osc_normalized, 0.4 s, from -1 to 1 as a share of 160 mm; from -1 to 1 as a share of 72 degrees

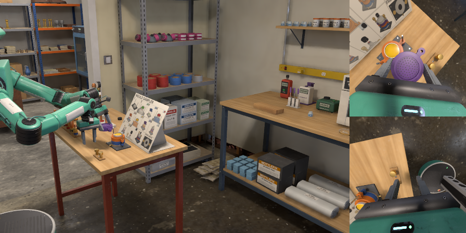R 520 -349 127, -1 1 -100, -97 -24 1, 48. L 643 -188 141, 31 -29 -90, -69 -72 0, 83. Base. Camera 331 -2049 788, 36 88 -30, 93 -38 0

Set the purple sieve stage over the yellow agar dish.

[0.000, 0.000, 0.000, 0.000, 0.000, 0.000, 0.13, 0.100, 0.015, -0.008, 0.000, 0.000, 0.000, -0.33, 0.000, 0.000, 0.000]
